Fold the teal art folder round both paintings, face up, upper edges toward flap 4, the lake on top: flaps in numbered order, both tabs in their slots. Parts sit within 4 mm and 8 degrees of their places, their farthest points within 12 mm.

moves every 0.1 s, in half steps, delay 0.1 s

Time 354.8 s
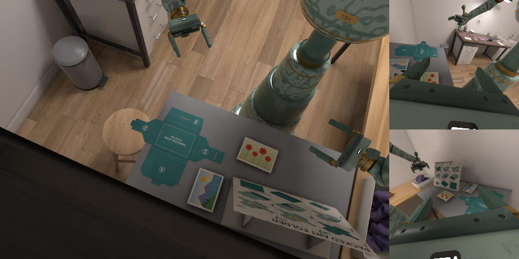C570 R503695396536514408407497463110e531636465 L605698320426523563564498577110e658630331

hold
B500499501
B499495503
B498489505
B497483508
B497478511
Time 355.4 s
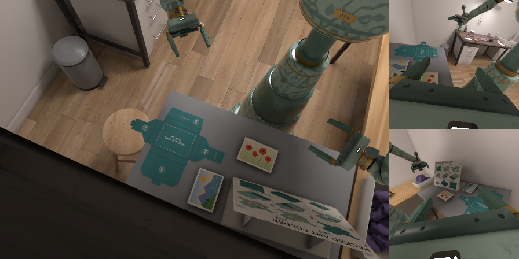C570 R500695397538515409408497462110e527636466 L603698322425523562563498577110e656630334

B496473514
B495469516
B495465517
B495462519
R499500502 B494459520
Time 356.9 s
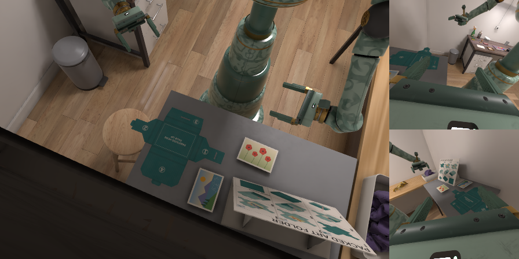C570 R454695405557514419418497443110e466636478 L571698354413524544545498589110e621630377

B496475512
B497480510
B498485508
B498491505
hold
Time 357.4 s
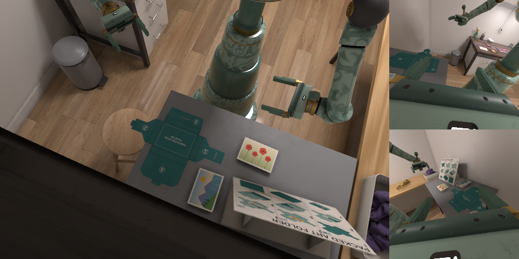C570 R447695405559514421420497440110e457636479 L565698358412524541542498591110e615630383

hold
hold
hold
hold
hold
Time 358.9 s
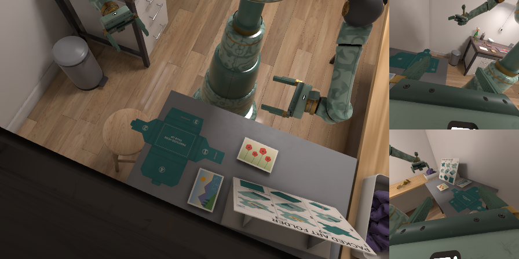C570 R447695405559515421420497440110e457637481 L566698358412524541542498591110e616637390

Re501510516 Le507532528
Re501514518 Le505534526
Re502516521 Le507536525
Re502518521 Le507538525
Re501518523 Le508538523
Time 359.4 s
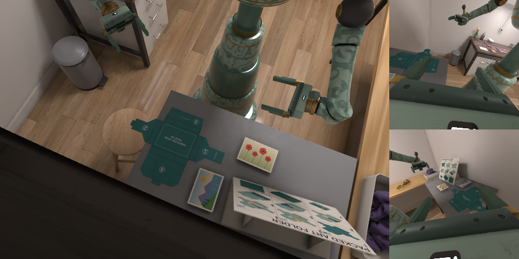C570 R447695405559515421420497440110e457641486 L566698358412524541542498591110e617646397

Re501520523 L500498500e509540522
Re501522523 Le512540521
Re501524523 Le511542518
R502498501e499524524 Le511542518
Re499526524 L500498500e513544517
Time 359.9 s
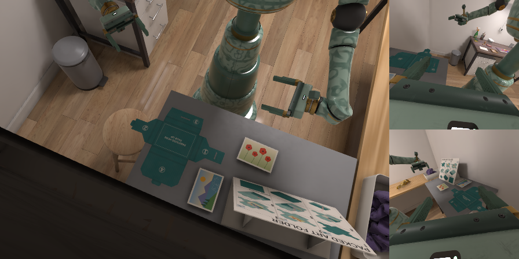C570 R447695405559515421420498440110e457647492 L566698358412524541542498591110e620657402

R501498498e501528523 Le514544515
Re499528522 Le515544513
Re499528522 Le515544511
Re500530520 Le516544509
Re499530519 L502498501e517544507
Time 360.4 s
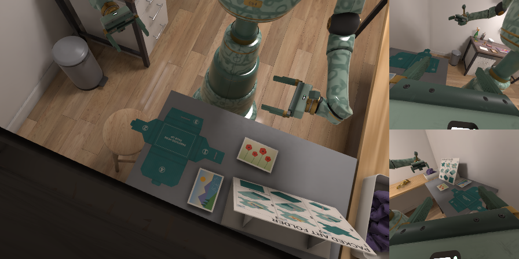C570 R447695405559515421420498440110e457655498 L565698358412524541542498591110e624669405

Re497528518 Le516544505
Re498528516 Le515542503
Re498528516 Le514540501
Re498528513 Le516540499
R503500500e498530513 Le516540499
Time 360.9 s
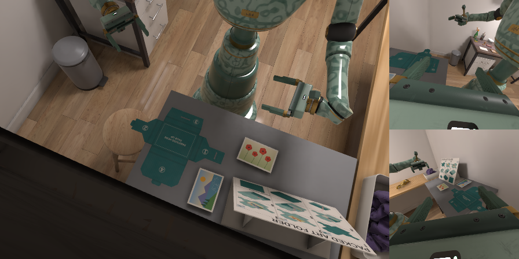C570 R447695405559515421420497440110e456662503 L566698358412524541542498591110e628681406

Re498530513 Le514540498
Re497530510 Le515540496
Re497530510 Le514540495
Re497530510 Le514540495
Re496530509 Le513538492
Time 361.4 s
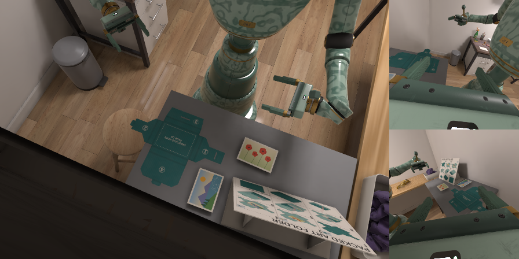C570 R447695405559515420420497440110e456668506 L566698358412524541542498591110e631689405

Re497530508 Le513538492
Re497530508 Le512538491
Re498530506 Le513538489
Re496530505 Le511536488
Re496530505 Le511536488
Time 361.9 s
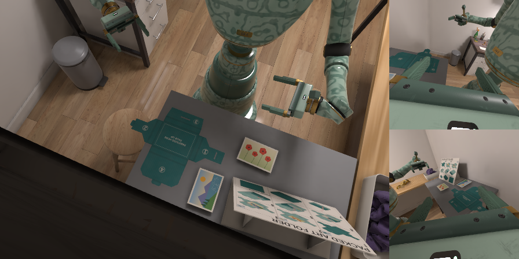C570 R447695405559515420420497440110e455678508 L565698358412524541542498591110e635701402

R503500500e498530503 Le511536488
Re498530503 Le509536487
Re496530502 L502500501e511534485
Re496530502 Le509534484
Re496530499 Le507534483
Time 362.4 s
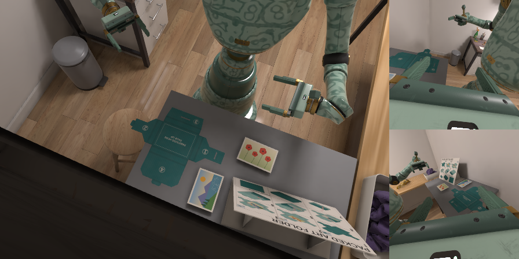C570 R447695405559514420420497440110e454686509 L566698358412524541542498591110e638711398

R500500500e496530499 Le507532483
Re496526499 Le506528485
Re497522498 L500500500e505522486
Re497518498 Le504520488
Re497516498 Le504518491
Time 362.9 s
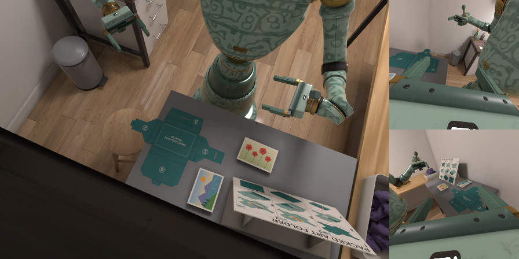C570 R447695405559514420420497440110e453692510 L566698358412524541542498591110e640718394

Re497516498 Le503516492
Re498514499 Le503512492
R502502501
Re498508499 L500502500e501510496
Le501510496
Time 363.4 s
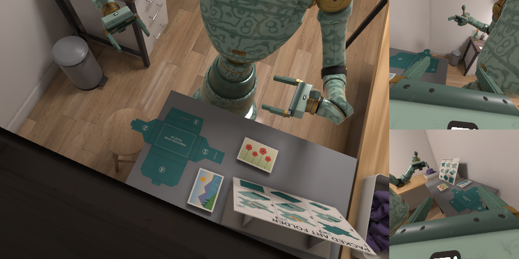C570 R447695405559514420420497440110e453695509 L566698358412524541542498591110e640721392

hold
hold
R500500500
hold
hold
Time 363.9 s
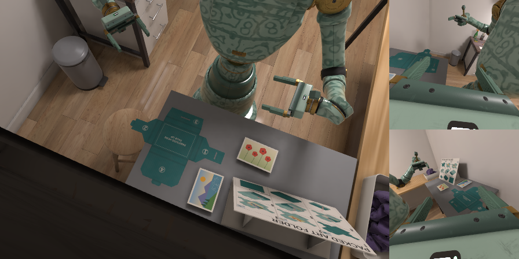C570 R447695405559514420420497440110e453695509 L565698358412524541542498591110e641721392

hold
R501498486505496504500
R502496467508494509500
R501494441515492513500 L500500500
R501492421519488519500
R501488407523486522500
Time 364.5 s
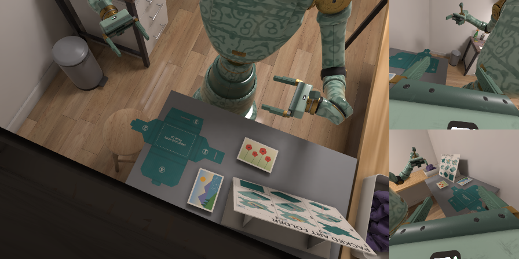C570 R447694396562525425424497436110e439689500 L566698358412524541542498591110e641721392

R501488401525486523500
R501486401525486523500
R499486403523486522500
R500486406523486522500
R500488413522486521500e478354372
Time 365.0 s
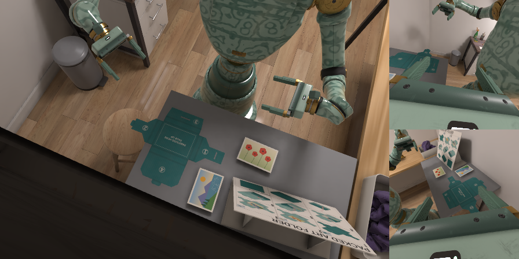C570 R448691370564552443435498424110e419657470 L565698358412524541542498591110e641721392

R500490433515490516500
R502494457510494510500
R500494480
R499498494
R500500500500500500500
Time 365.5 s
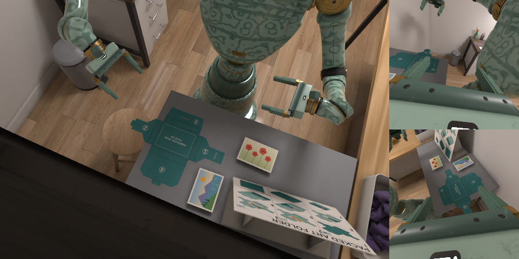C570 R448689358561565455440500420110e419642454 L566698358412524541542498591110e641722392

R500500500
hold
hold
L500498500
L495498496500498500500
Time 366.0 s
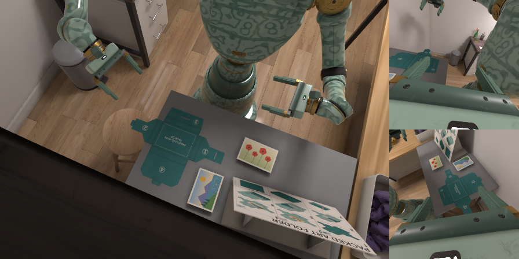C570 R448689357561565455440500420110e419642453 L566698358412524541542498591110e641722392

L490496493500496500500
L485494487500492500500e498498493
L480492483502490501500e500494490
L475490477502488501500e497494488
L471486471499486502500e493494485
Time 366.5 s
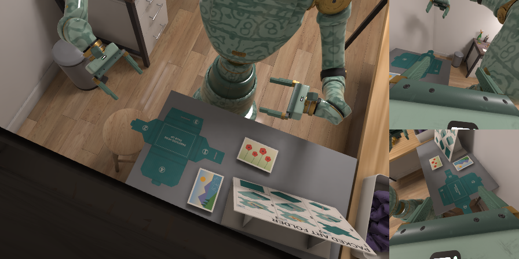C570 R448689357561565455440500420110e419642453 L561696354409523535536497593110e640721389

L465484467497482500500e492494484
L462482460496480502500e491492481
L459478455495478504500e490492480
L456474448494474505500e488490479
L454470444490472507500e488488476
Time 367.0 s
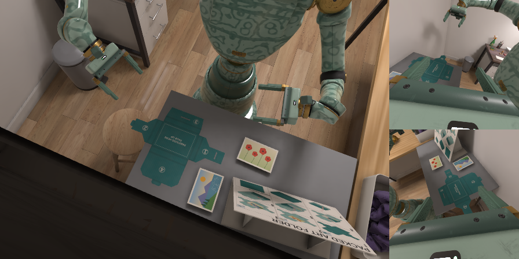C570 R448689357561565455440500420110e419642453 L550691343404522517518501598110e637718384

L453464438486470509500e488486476
L454456434482468511500e487484473
L457446431478466513500e486482472
L458438432471464516500e486482472
L463428433464464518500e487480471
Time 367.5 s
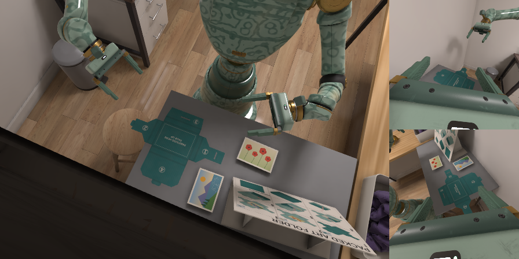C570 R448689357561565455440500420110e419642453 L538679325402512486488520597110e633713376

L467418436456464520500e485476469
L473412443447464518500e487474471
L479410455438466517500e489474472
L485414467429468512500e492474474
L489424477422470505500e495476476
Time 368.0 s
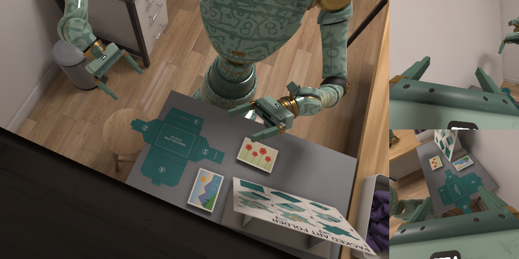C570 R448689357561565455440500420110e419642453 L531659311410486460459555573110e630708369

L491436488416470496500e497476480
L491450498411468489500e500478483
L489464512407470484500e503478485
L485480521403472476500
L481494529401472472500
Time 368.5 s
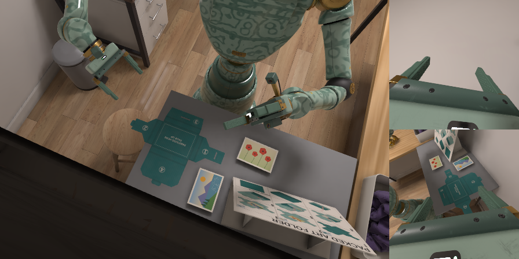C570 R448689357561565455440500420110e419642453 L528645311418458461459590489110e630700363

L476508537398476470500
L469520549395482467500e508476486
L466534557394488465500e507476488
L464548566394496465500e505472486
L464556576393506463500e506464482
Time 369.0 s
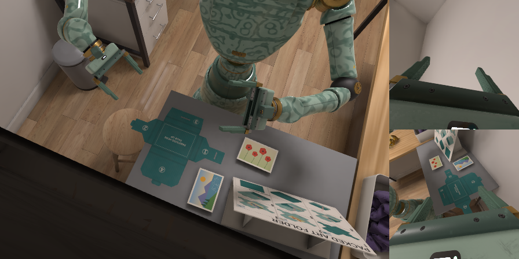C570 R448689357561565455440500420110e419642453 L519652324409460492488546412110e632694360

L466562584393516463500e499454477
L470566592391530462500e496440472
L482566596394542459500e489424467
L499566589402550455500e480412466
L520560571411552449500e478404469
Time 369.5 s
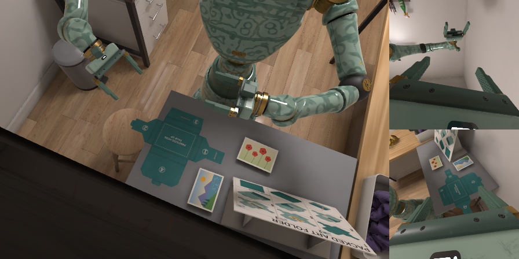C570 R448689357561565455440500420110e419642453 L513670348408510538461462416110e630678353

L540554547420550446500e476398475
L555548520428544442500e477396483
L567540497436536438500e477396491
L575532478443526436500e480402497
L579526464451516432500e478408503
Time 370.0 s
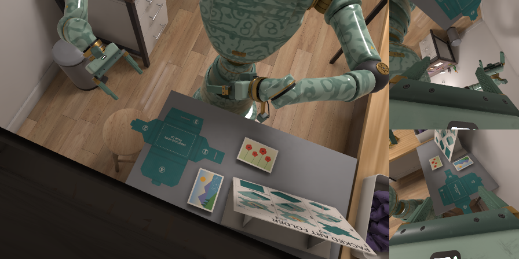C570 R448689357561565455440500420110e419642453 L526682352444572541417456464110e626657349

L579524454458502429500e468418506
L578526448461488424500e458426509
L576530444462472423500e450438511
L569532447460460426500e440452511
L561532448458452432500e437466511
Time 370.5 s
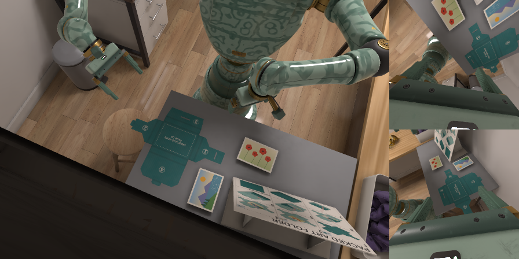C570 R448689357561565455440500420110e419642453 L547690339503600509407506463110e617637350

L552528453457450441500e435476511
L544520458454454451500e436486510
L537512463452458460500
L531506468453464466500
L525500473456470472500
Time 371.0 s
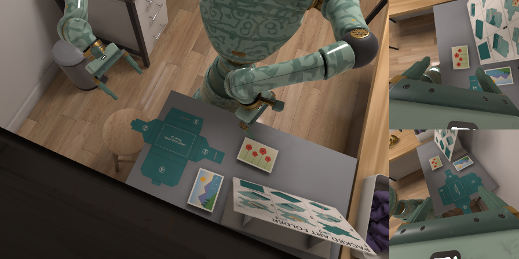C570 R448689357561565455440500420110e419642453 L560696327551585483440521423110e601632353

L518496476461476479500
L514494481467482484500e470502508
R502498501 L511492485472486487500e478502506
L509494492479490492500e485502504
L506496495486494495500
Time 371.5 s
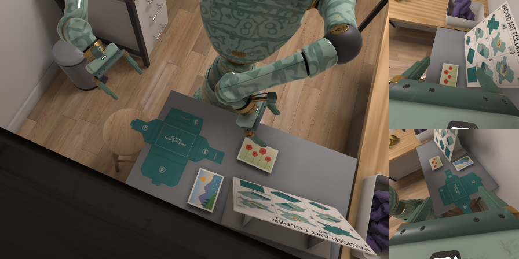C570 R448689357561565455440500420110e419642453 L564694321569566470459502409110e591631355

L502498497492498497500
hold
hold
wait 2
L502500501
R500504500 L502506501
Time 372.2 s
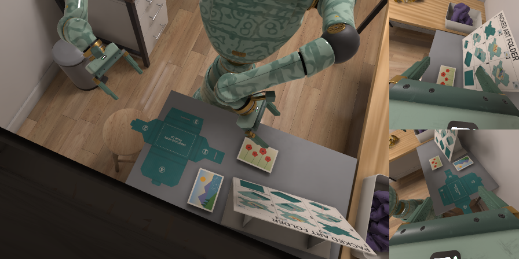C570 R448689357561565455440500420110e419642453 L565694321570564469460500409110e590631356

R500514500e500510497 L500516500e497510498
R500526500e500520497 L500526500e495518496
R500538500e498530499 L500536500e496526495
R500546500e498534496 L500544500e496532492
R500544500e498536496 L500544500502500501500e496534492
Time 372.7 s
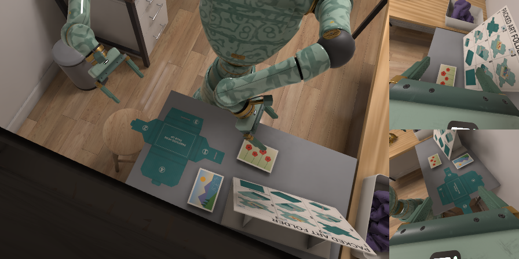C570 R448697357561565455440500420110e419648453 L564702321570564469460500409110e590637354

R500540500e497542498 L502542501e497536490
R500542500e496548499 L501542498e498538489
R500542500e496548499 L500542500e498538489
R500544500e496550499 L500544500e497540488
R500544503502500501500e494554501 L502544501501500498500e497540488
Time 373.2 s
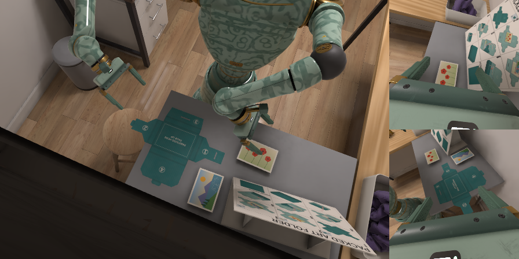C570 R448709357561564455440500420110e418660453 L564715321570565469460501409110e589647351

R500540503e494552501 L502540501e497538488
R500536500e496544499 L502536501e498532489
R502534501e497540500 L502534501e498530489
R502534501e496546502 L500534500e498532489
R500534500e496552502 L499536502e498532489
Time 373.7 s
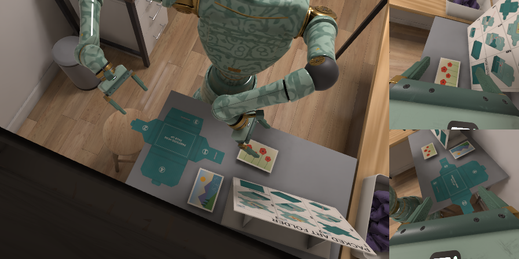C570 R448719357561565455440501420110e417670453 L565724320570564470459501409110e589654349

R499538502e496558502 L499538502e499534487
R499542502e495566504 L502542501e499538484
R500542500e496566502 L502540501e499536484
R502536501e496564502 L502536501e499532487
R500534503e496564502 L502534501e499532487
